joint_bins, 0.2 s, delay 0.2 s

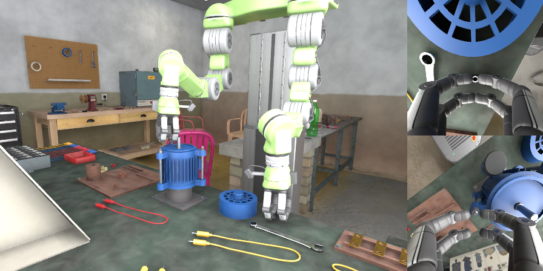R joints -18 -12 74 49 124 138 83, 507 -80 173, 7 -4 -100, 50 87 0, 15, tips 18 -15 131, 18 16 130, -18 15 130, -18 -15 130. L joints 12 -15 39 72 35 -118 40, 434 296 3, -2 8 -100, -98 -22 0, 6, tips 19 11 131, 18 -12 131, -18 -6 130, -18 6 130. Torso joints 812. Base. Camera 1076 573 356, -75 -64 -18, -65 76 1

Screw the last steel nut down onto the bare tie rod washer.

129 125 137 119 142 120 47 31 128 128 128 128 128 128 128 128 128 128 128 128 128 128 128 128 128 128 128 0 128 128 128 128 128 128 128 128 128 128 128 128 128 128 128 128
